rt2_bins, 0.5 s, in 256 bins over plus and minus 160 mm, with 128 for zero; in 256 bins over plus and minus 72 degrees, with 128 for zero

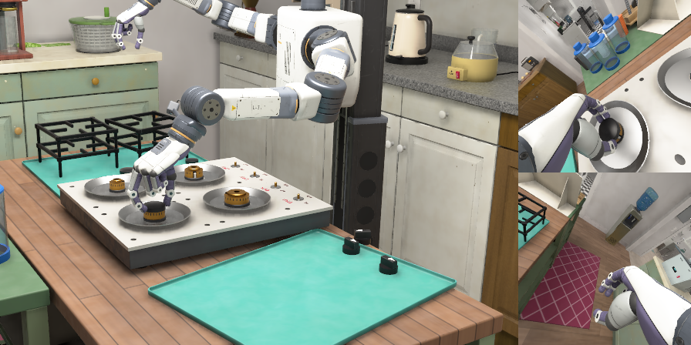R 530 -399 268, 0 -1 -100, 100 1 0, 31, tips 15 24 124, 24 69 126, 6 69 125, -10 40 66, -21 39 60. L 620 651 96, 0 -2 -100, -97 -26 0, 39, tips 15 -18 124, 24 -72 125, 6 -72 126, -10 -43 56, -22 -42 51. Base. Camera 835 2141 628, -27 -92 -30, -96 28 1

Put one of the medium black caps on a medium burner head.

0 128 128 128 128 128 128 173 128 128 128 128 128 128 128 128 128 128 128 128 128 128 128 128 128 144 128 128 128 101 127 154 131 129 109 130 128 110 130 128 129 130 128 129 129 128 128 128
